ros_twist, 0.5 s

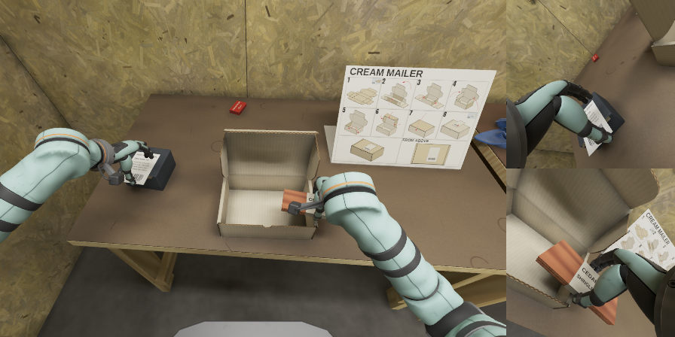R 412 -148 905, -1 2 -100, 98 -20 -1, 50, tips 13 9 105, 18 71 105, 4 72 105. L 511 288 921, 10 -3 -99, -96 26 -10, 70, tips 13 2 105, 18 -80 106, 3 -80 106. Base. Head 0 45. Camera 124 1 1392, 63 0 -77, 0 -100 0

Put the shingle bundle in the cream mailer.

right_twist: {linear: {x: 0.103, y: 0.209, z: -0.014}, angular: {x: -0.03, y: -0.02, z: 0.30}}
right_gripper: {position: 0.035}
right_thumb: {thumb_x: 0.000, thumb_y: 0.000, thumb_z: 0.000}
right_index: {index_x: 0.000, index_y: 0.000, index_z: 0.000}
right_middle: {middle_x: 0.000, middle_y: 0.000, middle_z: 0.000}
left_twist: {linear: {x: 0.000, y: 0.001, z: 0.000}, angular: {x: 0.00, y: 0.00, z: 0.00}}
left_gripper: {position: 0.070}
left_thumb: {thumb_x: 0.000, thumb_y: 0.000, thumb_z: 0.000}
left_index: {index_x: 0.000, index_y: 0.000, index_z: 0.000}
left_middle: {middle_x: 0.000, middle_y: 0.000, middle_z: 0.000}
cmd_vel: {linear: {x: 0.000, y: 0.000}, angular: {z: 0.000}}
head: {pan: 0.00, tilt: 0.00}
